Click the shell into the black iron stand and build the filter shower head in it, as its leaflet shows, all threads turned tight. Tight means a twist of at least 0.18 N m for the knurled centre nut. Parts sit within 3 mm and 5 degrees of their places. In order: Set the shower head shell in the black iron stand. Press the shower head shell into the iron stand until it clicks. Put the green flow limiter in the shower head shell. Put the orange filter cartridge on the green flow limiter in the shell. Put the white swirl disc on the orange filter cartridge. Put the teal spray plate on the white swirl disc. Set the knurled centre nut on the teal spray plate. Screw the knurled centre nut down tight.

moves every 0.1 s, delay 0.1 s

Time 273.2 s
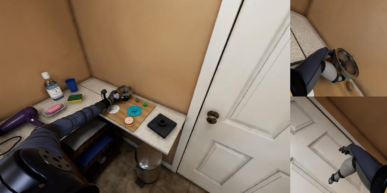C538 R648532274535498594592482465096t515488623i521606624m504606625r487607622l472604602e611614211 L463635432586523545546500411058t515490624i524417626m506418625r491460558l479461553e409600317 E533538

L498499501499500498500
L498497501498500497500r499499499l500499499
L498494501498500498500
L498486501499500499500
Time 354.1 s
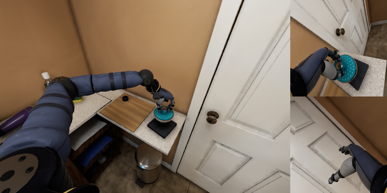C538 R648532274535498594592482465096t515488623i521606624m504606625r487607622l472604602e611614210 L527614369499600500408499461031t515476625i524430625m506430625r490460564l478460557e427563342 E533538

L501500500500456500500
L501500500500453501500l500500501
L501500500501449501500
L501500500501445500500
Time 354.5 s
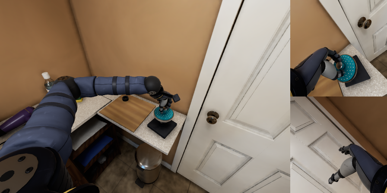C538 R648532274535498594592482465096t515488623i521606624m504606625r487607622l472604602e611614211 L527614369500600499444499417031t515476625i524430625m506430625r490460566l478460558e432564343 E533538

L501500500500443500500l501501501e551503509
L500500500500442501500t500498500m500501500
L500500499500449502500t500494500i500505500m500505500e550495503
L501501498499459502500e539483501
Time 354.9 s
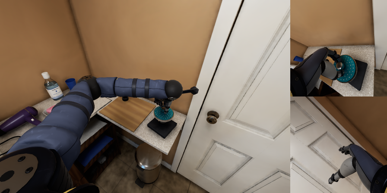C538 R648532274535498594592482465096t515488623i521606624m504606625r487607622l472604602e611614211 L527613370501600500524500403031t515476625i524430625m506430625r490460566l479461560e452566347 E533538

Re500501500 L500499499500474501500i500505500m500505500e524482500
L499499499500489501500t500497499i499500500m500501499
Lt501492498i499503499m500504498r500499498l500500498
Lt501487496i499505498m500506497r500500497
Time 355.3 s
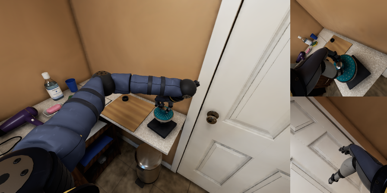C538 R648532274535498594592483465096t515488623i521606624m504606625r487607622l472604602e611614211 L527613369499600500561500421023t515472625i524433626m506433625r490460566l479461560e463561347 E533538

Lt501486496i499506498l501500497
L500499500500509500500t501486496i499507498m500507498r500500497e493490501
L499499500500521500500r500500497l501499497e483484501
L499499500500536499500r500500497
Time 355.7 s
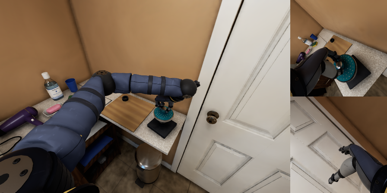C538 R648532274535498594592483465096t515488623i521606624m504606625r487607622l472604602e610614211 L527613369499600500553500415021t515470624i523434625m506434625r490460562l479461556e459557347 E533538

L499500500499549499500r500500497l500500498
L499500500499555500500r500500497l500500498
L499500501500557500500
L500500500500555499500
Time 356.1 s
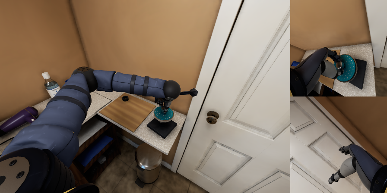C538 R648532274535498594592482465096t515488623i521606624m504606625r487607622l472604602e611614210 L527614369499600499483499401020t516470624i524434625m506435625r491460559l479460553e440557346 E533538

Re501500500 L500500500500550499500t500486496r499499499l500499498e463499490
L500500501500546499500
L500500501500542499500
L500500500500539499500r500499499l500499499
